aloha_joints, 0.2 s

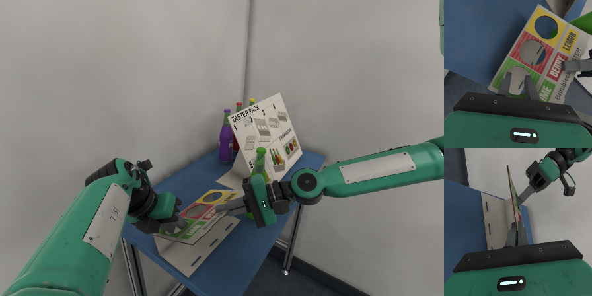R joints -25 24 -24 102 64 -4 50, 395 -148 932, 78 49 -39, 45 -1 89, 3. L joints 23 7 -51 71 -125 70 -29, 470 -71 898, -19 -51 -84, -87 -31 39, 29. Torso joints 945. Base. Camera 161 213 1322, 49 -74 -45, -83 -56 3
[0.410, 0.120, -0.886, 1.232, -2.188, 1.226, -0.509, 0.26, -0.435, 0.426, -0.421, 1.779, 1.114, -0.062, 0.871, 0.02, 0.945, 0.000, 0.000, 0.000]

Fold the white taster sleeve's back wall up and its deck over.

[0.411, 0.116, -0.888, 1.225, -2.189, 1.223, -0.511, 0.58, -0.439, 0.416, -0.408, 1.779, 1.107, -0.076, 0.870, 0.00, 0.945, 0.000, 0.000, 0.000]
